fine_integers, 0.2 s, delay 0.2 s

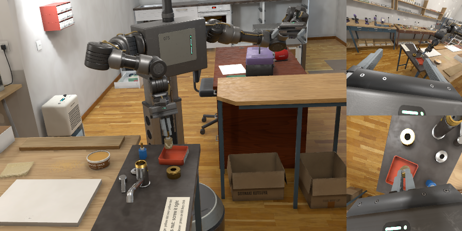R 503 -292 137, 32 -5 -95, -13 -99 0, 8. L 534 344 450, 44 -88 -17, -90 -44 -4, 110. Base. Camera 1802 -944 800, -82 43 -37, 49 87 -8
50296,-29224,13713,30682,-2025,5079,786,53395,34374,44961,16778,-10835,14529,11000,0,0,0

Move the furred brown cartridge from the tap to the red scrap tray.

48845,-26617,8330,30915,-328,5095,0,53393,34340,44971,16779,-10837,14530,11000,-4,0,-3
